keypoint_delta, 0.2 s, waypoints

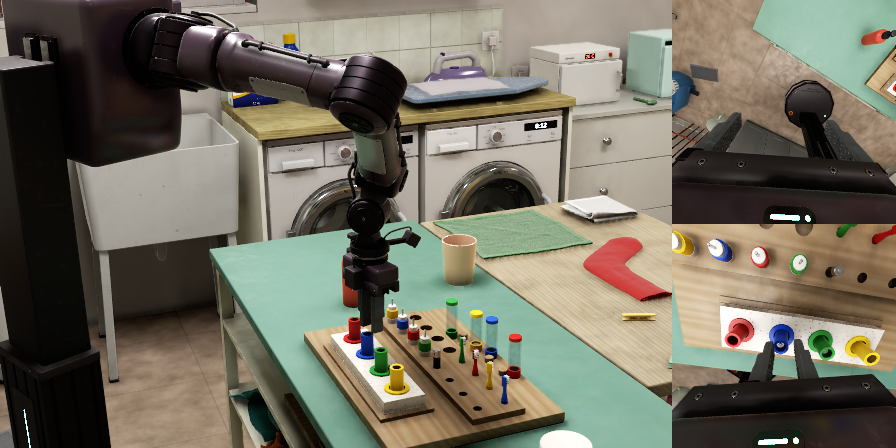R 41 693 1489, 0 100 0, 54 0 -84, 25. L -383 274 1968, 0 100 0, 69 0 -72, 110. Base. Camera 809, -1 32 95, 100 3 0

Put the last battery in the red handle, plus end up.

R537495493500499500500499500 L500500500500500500499500500 B500500500
